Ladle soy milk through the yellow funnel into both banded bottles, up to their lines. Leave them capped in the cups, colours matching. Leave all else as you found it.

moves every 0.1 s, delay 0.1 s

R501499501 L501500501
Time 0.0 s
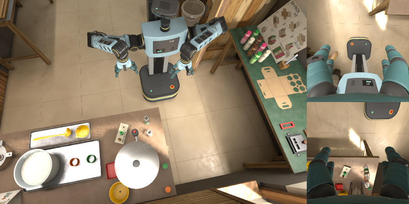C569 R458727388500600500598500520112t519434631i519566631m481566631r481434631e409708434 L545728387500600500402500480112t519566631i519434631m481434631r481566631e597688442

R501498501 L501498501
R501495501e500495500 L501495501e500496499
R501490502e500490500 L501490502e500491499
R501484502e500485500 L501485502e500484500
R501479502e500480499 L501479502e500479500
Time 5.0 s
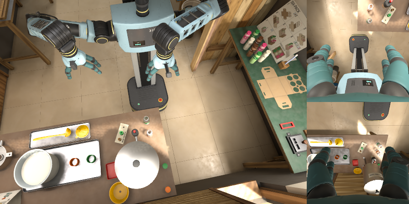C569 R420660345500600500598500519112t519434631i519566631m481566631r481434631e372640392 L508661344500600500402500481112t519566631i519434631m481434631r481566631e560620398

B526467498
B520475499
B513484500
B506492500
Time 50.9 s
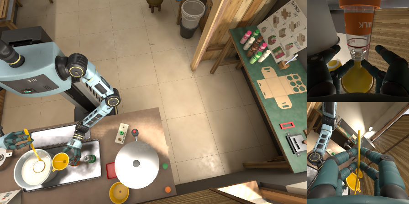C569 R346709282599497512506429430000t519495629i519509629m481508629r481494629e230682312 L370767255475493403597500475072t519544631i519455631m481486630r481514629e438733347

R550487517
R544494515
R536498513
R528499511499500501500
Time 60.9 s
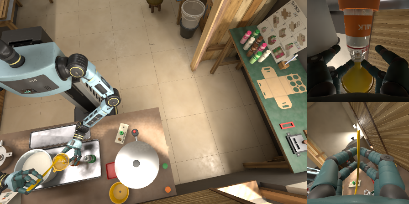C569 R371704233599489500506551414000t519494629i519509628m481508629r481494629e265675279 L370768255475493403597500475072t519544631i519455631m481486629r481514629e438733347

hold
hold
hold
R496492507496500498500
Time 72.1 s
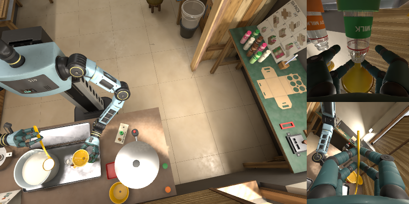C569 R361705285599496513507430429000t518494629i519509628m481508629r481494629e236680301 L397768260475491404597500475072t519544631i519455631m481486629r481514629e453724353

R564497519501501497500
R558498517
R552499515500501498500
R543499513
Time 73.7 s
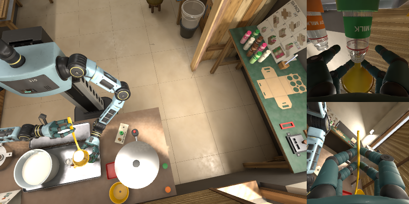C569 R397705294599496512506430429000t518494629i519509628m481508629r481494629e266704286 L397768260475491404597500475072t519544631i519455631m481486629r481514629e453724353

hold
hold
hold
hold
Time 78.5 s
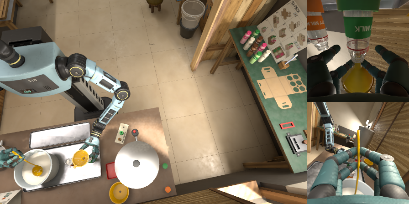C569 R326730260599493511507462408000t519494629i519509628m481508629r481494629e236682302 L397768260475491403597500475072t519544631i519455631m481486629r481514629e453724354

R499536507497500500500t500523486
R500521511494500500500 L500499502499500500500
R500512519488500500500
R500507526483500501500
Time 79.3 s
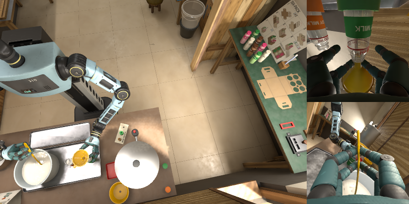C569 R325742271599495512506440420000t519494629i519509628m481508629r481494629e237688302 L397768260475490404597499475072t519544631i519455631m481486629r481514629e453724354

R503465505497499501500
R505463504499499502500
R508462504498500502500
R513459506
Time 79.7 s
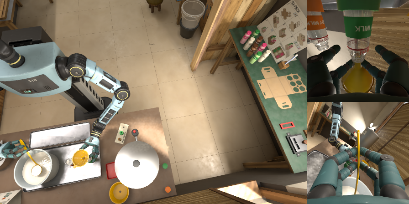C569 R326731272599497512508437423000t519494629i519509628m481508628r481494629e232684308 L397768260475490404597499475072t519544631i519455631m481486629r481514629e453724354

R519458511495500501500
R526457516493499501500
R534458519492499500500
R542460520493499499500
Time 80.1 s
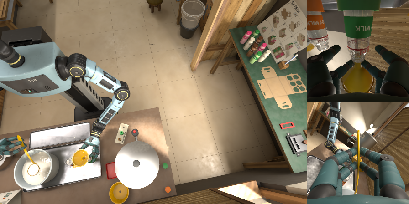C569 R332717276599500512509433426000t519494629i519509628m481508628r481494629e229680314 L397768260475490404597499475072t519544631i519455631m481486629r481514629e453724354

R551466519496500498500e509495480
R558474519498500498500
R564483519500500497500
R568491520501500497500
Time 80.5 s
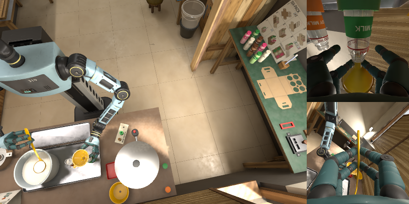C569 R350706282599498513508430429000t519494629i519509628m481508628r481494629e231678309 L397768260475490404597499475072t519544631i519455631m481486629r481514629e453724354

R569495520501500497500
R568498520501500497500
R564499519500501497500
R559499517500501497500
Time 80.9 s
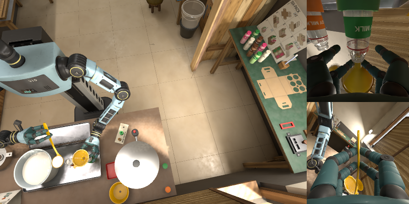C569 R373705288599495513506430429000t519494629i519509628m481508628r481494629e243685294 L397768260475490404597500475072t519544631i519455631m481486629r481514629e453724354

R551499515
R543500512
R534501510500501501500
R527502507501500501500
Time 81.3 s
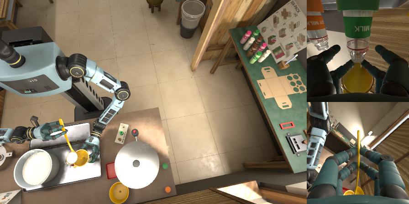C569 R390704292599493513504430429000t519494629i519509628m481508628r481494629e258698287 L397768260475490404597500475072t519544631i519455631m481486629r481514629e453724354

R519504502503500502500
R513505496506500502500
R508502488511500502500
R505497480517500502500
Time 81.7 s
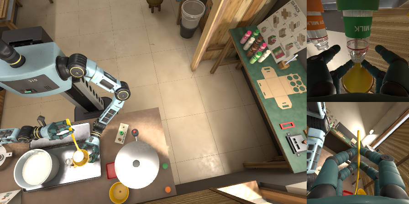C569 R396706292599495513506434425000t519494629i519509628m481508628r481494629e265703285 L397768260475490404597500475072t519544631i519455631m481486629r481514629e453724354

R502489469524500501500
R501482457531501501500
R500478445538501501500
R500479435543501501500
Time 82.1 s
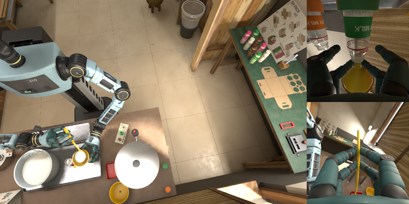C569 R397702281599493511507458409000t519494629i519509628m481508628r481494629e267695281 L397768260475490404597500475072t519544631i519455631m481486629r481514629e453724354

R500485429545500501500
R500493428546500500500
R500501433543501500500
R500508440539501501500e529486493
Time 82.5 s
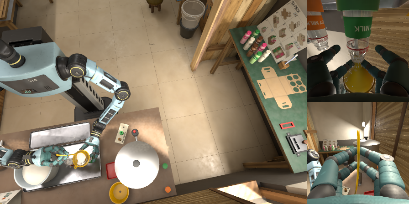C569 R398698257599489507508509401000t519494629i519509628m481508629r481494629e273679276 L397768260475490404597500475072t519544631i519455631m481486629r481514629e453724354

R500511452532501501500e527491495
R499512464525501501500i500465472
R499510476518501500500
R499509485512501500500
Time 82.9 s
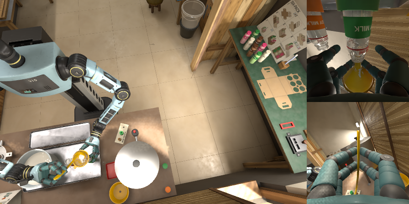C569 R398701241599488502507544411000t519494629i519509628m481508629r481494629e282675274 L397768260475490404597500475072t519544631i519455631m481486629r481514629e453724354

R500505492507501500500
R500503496
hold
hold
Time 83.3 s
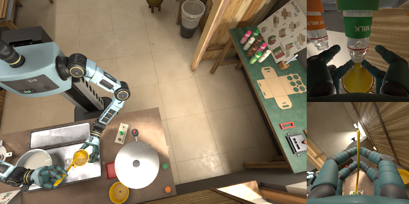C569 R398703238599488501507552415000t519494629i519509628m481508629r481494629e285676274 L397768260475490404597500475072t519544631i519455631m481486629r481514629e453724354

hold
hold
hold
hold
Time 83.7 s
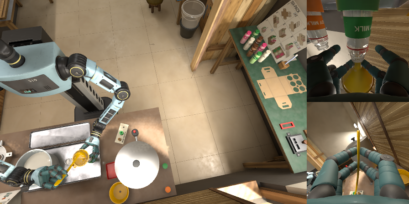C569 R398703238599488501507552415000t519494629i519509628m481508629r481494629e285676274 L397768260475490404597500475072t519544631i519455631m481486629r481514629e453724354

hold
hold
hold
hold
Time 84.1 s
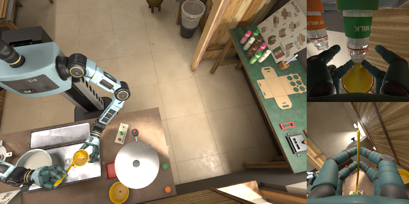C569 R398703238599488501507551415000t519494629i519509628m481508629r481494629e285676274 L397768260475490404597500475072t519544631i519455631m481486629r481514629e453724354

hold
hold
hold
hold
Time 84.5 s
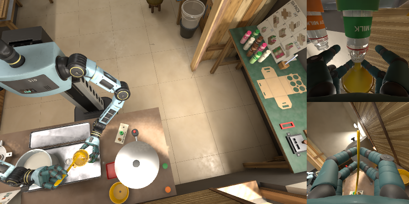C569 R398703238599488501507551415000t519494629i519509628m481508629r481494629e285676274 L397768260475490404597500475072t519544631i519455631m481486629r481514629e453724354

hold
hold
hold
R495492507496500498500
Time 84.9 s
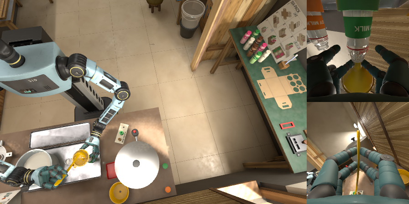C569 R398703238599488501507551415000t519494629i519509628m481508629r481494629e285676274 L397768260475490404597500475072t519544631i519455631m481486629r481514629e453724354

R489483515491500496500
R480471532479500494500
R470463549466501494500
R458469564454502496500
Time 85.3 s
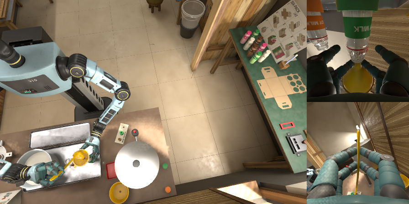C569 R394697244599484502508538408000t519494629i519509628m481508629r481494629e279675275 L397768260475490404597500475072t519544631i519455631m481486629r481514629e453724354

R445480572447502498500e429496528
R432495562450501501500e428491538
R422503544459500504500
R415506519472499507500
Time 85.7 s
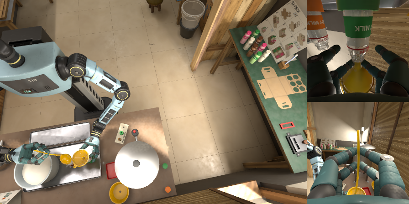C569 R375692264599487507505483402000t519494629i519509628m481508629r481494629e256674283 L397768260475490404597500475072t519544631i519455631m481486629r481514629e453724354

R413506500484498508500e445489555
R416512486494498508500e458501549
R421521477502498506500e472511536
R432539469509499504500e488515515
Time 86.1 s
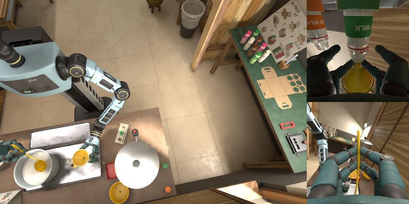C569 R347695264600496509507466406000t519494629i519509628m481508629r481494629e236670301 L397768260475490404597499475072t519544631i519455631m481486629r481514629e453724354

R444555463516499501500
R459570460520500498500 L501500500
R472577460522500497500
R483571466520501496500
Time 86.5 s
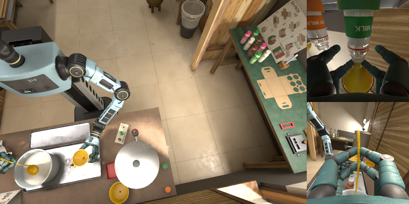C569 R329713252599494509508483402000t519494629i519509628m481508629r481494629e235675302 L397768260475490404597499475072t519544631i519455631m481486629r481514629e453724354

R490559475516501497500
R495539485511501498500
R498523493
R500509497
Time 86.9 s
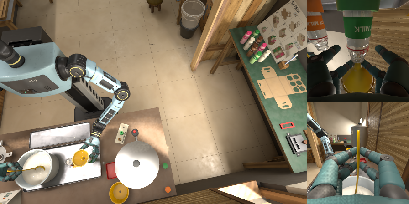C569 R325731243599489507507500400000t519494629i519509628m481508629r481494629e246685292 L397768260475490404597499475072t519544631i519455631m481486629r481514629e453724354

R501500500502500501500
R500491500
R500485501
R500480501
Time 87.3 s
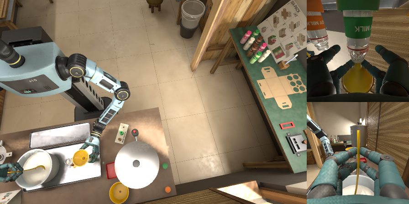C569 R325731242599490507507502400000t519494629i519509628m481508629r481494629e247686291 L397768260475490404597499475072t519544631i519455631m481486629r481514629e453724354

R500477502
R500477501
R501480501
R501485501499500500500
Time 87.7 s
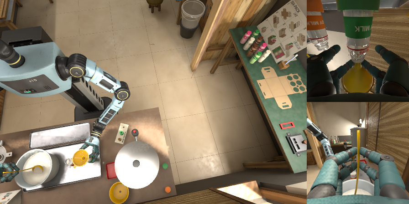C569 R325724242599490507507502400000t519494629i519509628m481508629r481494629e244683293 L397768260475490404597499475072t519544631i519455631m481486629r481514629e453724354

R503489502499500501500
R505489503499500502500e498490501
R510484505499500503500
R517475510496500503500
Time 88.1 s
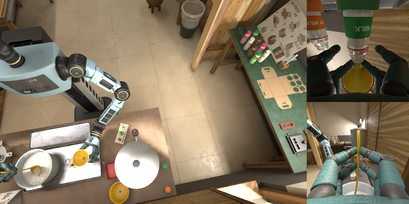C569 R326720243599491507507502400000t519494629i519509628m481508629r481494629e243680294 L397768260475490404597499475072t519544631i519455631m481486629r481514629e453724354

R525466520491500503500
R535460543479499502500
R546458564468498500500
R558460569467498498500
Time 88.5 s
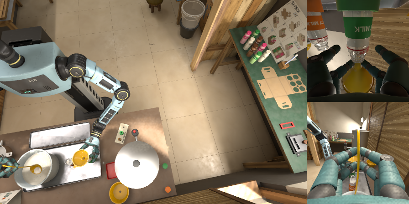C569 R335709251600496508507488401000t519494629i519509628m481508629r481494629e239675298 L397768260475490404597499475072t519544631i519455631m481486629r481514629e453724353

R568464561474499496500
R576471546485499494500
R581478534494499493500
R581486527499499493500e546522457
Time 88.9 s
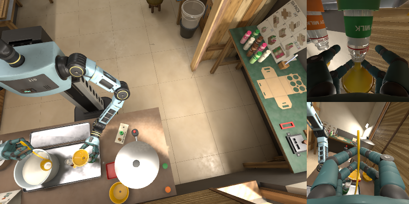C569 R358698270599493510507460408000t519494629i519509628m481508629r481494629e238675299 L397768260475490404597499475072t519544631i519455631m481486629r481514629e453724353

R578492524501500494500
R569496521
R559498518
R547500511502500500500t499523485i501465473m501466473r501532476
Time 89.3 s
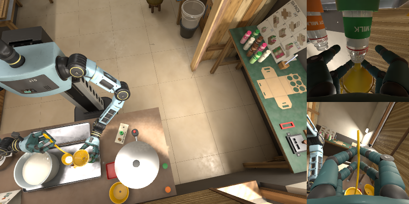C569 R383695277599488511505460408000t519494629i519509628m481508629r481494629e254683285 L397768260475490404597500475072t519544631i519455631m481486629r481514629e453724353

R536502501506500502500
R525503480517500503500
R517504458530500504500
R510506433544500504500
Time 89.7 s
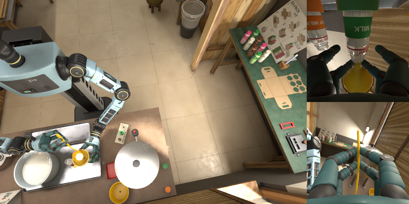C569 R395696275599489510507471404000t518494629i519509628m481508629r481494629e265688280 L397768260475490404597500475072t519544631i519455631m481486629r481514629e453724354

R506509416554500503500
R503514415554500502500e540471488
R501517425548501502500
R499514448534501501500
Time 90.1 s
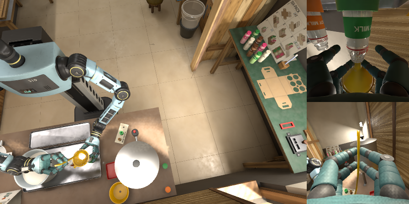C569 R398700249599488505508529405000t518494629i519509628m481508629r481494629e277678275 L397768260475490404597500475072t519544631i519455631m481486629r481514629e453724354

R499510469521501501500
R499505486511501500500
hold
hold
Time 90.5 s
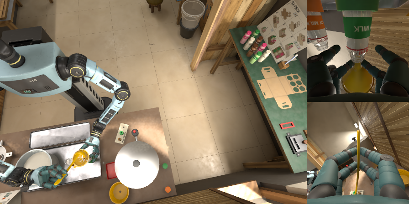C569 R398703238599488502508552415000t518494629i519509628m481508629r481494629e285676274 L397768260475490404597500475072t519544631i519455631m481486629r481514629e453724354

R499500501500501500500
hold
hold
R499499501
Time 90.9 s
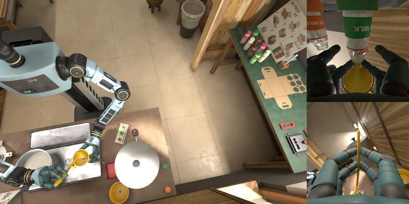C569 R398703238599488501507552415000t518494629i519509628m481508629r481494629e284677274 L397768260475490404597500475072t519544631i519455631m481486629r481514629e453724354

hold
hold
hold
hold
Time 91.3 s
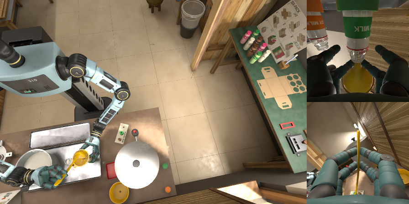C569 R398703238599488501507552415000t518494629i519509628m481508629r481494629e284677274 L397768260475490404597500475072t519544631i519455631m481486629r481514629e453724354

hold
hold
hold
hold
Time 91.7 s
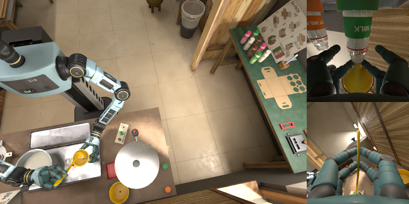C569 R398703238599488501507552415000t518494629i519509628m481508629r481494629e284677274 L397768260475490404597500475072t519544631i519455631m481486629r481514629e453724354

hold
hold
hold
hold
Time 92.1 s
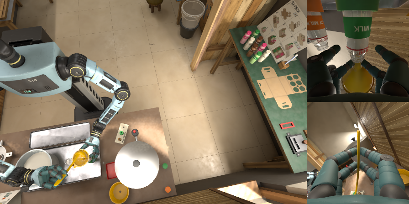C569 R398703238599488501507552415000t518494629i519509628m481508629r481494629e284677274 L397768260475490404597500475072t519544631i519455631m481486629r481514629e453724354

hold
hold
hold
hold
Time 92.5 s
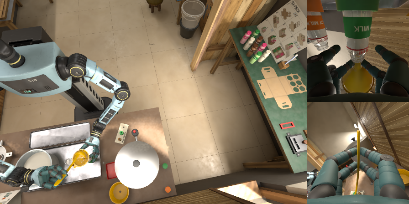C569 R398703238599488501507552415000t518494629i519509628m481508629r481494629e284677274 L397768260475490404597500475072t519544631i519455631m481486629r481514629e453724354

R497494507496500500500
R494487515490500500500
R486476533477499499500
R476468551465497498500
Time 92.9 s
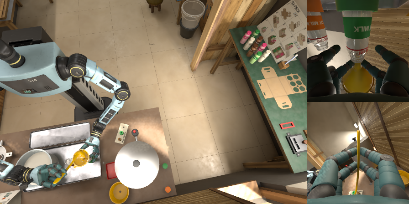C569 R397701240599488501507546412000t518494629i519509628m481508629r481494629e283676274 L397768260475490404597500475072t519544631i519455631m481486629r481514629e453724354

R459472568455493496500
R442483577451487494500 L499498501
R424501579450481493500e438487529 L499493501
R411518577452476492500e440488535 L499487501
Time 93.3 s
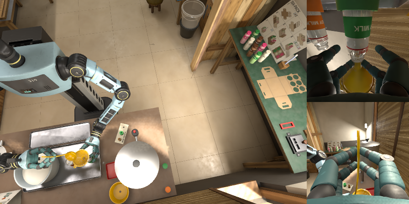C569 R383693262598488515515498401000t518494629i519509628m481508629r481494629e265672279 L397768260475490404597500475072t519544631i519455631m481486629r481514629e453724354

R402532573453472492500e443499540 L499480502499500497500
R399543569454470492500e447510544 L497476505498501492500
R404554566454466493500e457515539 L495477511494504480500
R412563564454463494500e470517534 L493482517490506468500
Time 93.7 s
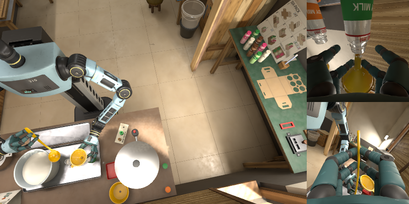C569 R351704286588497546538446425000t518494629i519509628m481508629r481494629e244671292 L397762261474491404597494475072t519544631i519455631m481486629r481514629e456722355

R423570559454459495500 L490488523486509456500
R432574552454456496500 L489492527482510449500
R438576540454454497500 L487496529478511445500
R442575529454454497500e501508500 L487497530475512445500
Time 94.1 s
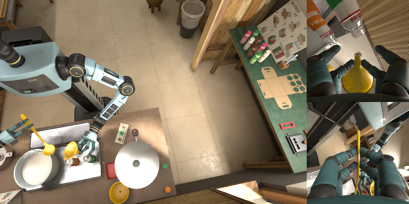C569 R325727306561525575553417483000t518494629i519509628m481508629r481494629e236676302 L393757268460493408578444471072t519544631i519455631m481486629r481514629e461717358

R447572515453454497500e502505498 L486500530473513445500
R452569504453454497500 L486503530471513445500
R461565493453455497500 L485506530468514446500
R470563484454456497500e505508495 L485508529466514448500
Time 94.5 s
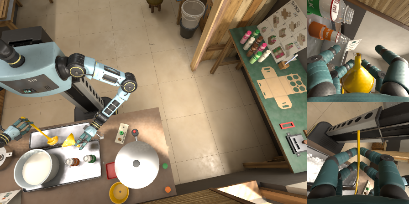C569 R307753311524564573540425552000t518494629i519509628m481508629r481494629e236678302 L388758278444497417523403488072t519544631i519455631m481486629r481514629e464712361

R481560476455457497500e506511493 L486509529464515450500
R491558472455458497500e509518492 L485510530462515452500
R501552470457460497500 L486512532459516454500
R508546471460463496500 L486513534457516456500
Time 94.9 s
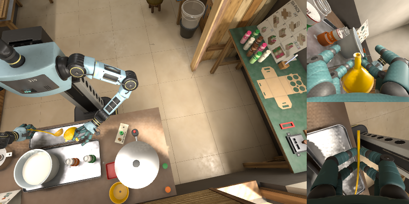C569 R300774303499592538500462592000t518494629i519509628m481508629r481494629e238682300 L382761288430502428467411530072t519544631i519455631m481486629r481514629e466710363

R511538477467470496500e512519491 L486514536454517458500
R511533484476478497500e510522495 L486514537453517461500
R507527492485487498500 L487515534456516466500e499502501
R504523497 L489516529462514472500e498503495
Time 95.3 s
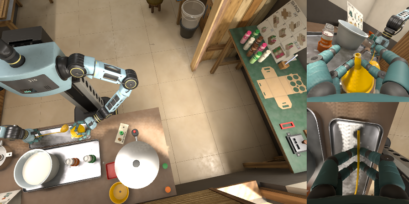C569 R303787294495600503468495595000t518494629i519509628m481508629r481494629e242688296 L378766300419505441444462574072t519544631i519455631m481486629r481514629e466710365

R501517499 L492518521473510481500e497504490
R500511500 L495520513484506488500e496506488
L498520507
R500502501499500500500t501523485 L499518503
